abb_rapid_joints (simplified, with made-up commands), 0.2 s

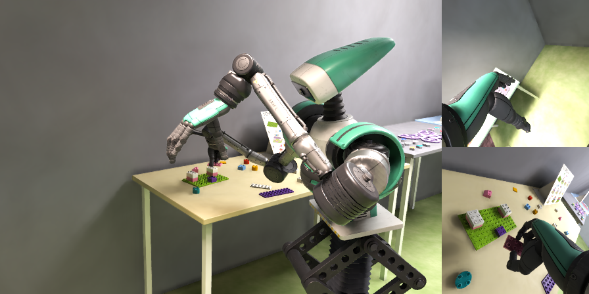R joints 16 40 35 91 -7 -110 71, 332 -681 854, 1 0 -100, -43 -90 0, 16, tips 17 25 107, 17 67 108, 6 45 63, -10 43 56, -22 42 51. L joints 98 60 -45 110 76 -105 41, 486 262 1165, 0 0 -100, -100 0 0, 96, tips 15 12 123, 21 -106 124, 4 -106 125, -13 -107 122, -28 -104 102. Torso joints 203. Base. Camera 571 1207 1428, -14 -96 -25, -99 14 2
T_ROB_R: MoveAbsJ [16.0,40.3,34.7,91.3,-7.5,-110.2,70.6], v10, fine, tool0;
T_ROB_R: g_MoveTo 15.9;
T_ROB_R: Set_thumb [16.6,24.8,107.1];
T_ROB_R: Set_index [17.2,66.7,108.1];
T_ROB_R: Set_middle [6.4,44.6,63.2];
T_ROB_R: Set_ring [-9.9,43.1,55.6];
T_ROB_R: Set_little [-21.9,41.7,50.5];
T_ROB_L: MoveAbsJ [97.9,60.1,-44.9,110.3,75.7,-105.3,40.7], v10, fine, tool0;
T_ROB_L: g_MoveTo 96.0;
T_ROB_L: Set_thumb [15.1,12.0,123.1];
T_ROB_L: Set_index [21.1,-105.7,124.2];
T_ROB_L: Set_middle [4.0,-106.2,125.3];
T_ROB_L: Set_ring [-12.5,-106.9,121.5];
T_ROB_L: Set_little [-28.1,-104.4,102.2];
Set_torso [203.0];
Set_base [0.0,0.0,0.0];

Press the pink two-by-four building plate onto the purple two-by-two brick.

T_ROB_R: MoveAbsJ [16.3,40.4,34.3,90.7,-7.5,-110.1,70.7], v300, fine, tool0;
T_ROB_R: g_MoveTo 0.8;
T_ROB_R: Set_thumb [16.4,36.5,101.3];
T_ROB_R: Set_index [19.5,53.3,101.7];
T_ROB_R: Set_middle [6.5,44.7,63.2];
T_ROB_R: Set_ring [-9.9,42.6,55.8];
T_ROB_R: Set_little [-21.2,40.8,51.2];
T_ROB_L: MoveAbsJ [97.9,59.7,-45.1,109.9,75.4,-105.3,40.6], v200, fine, tool0;
Set_base [-39.3,2.8,-0.2];
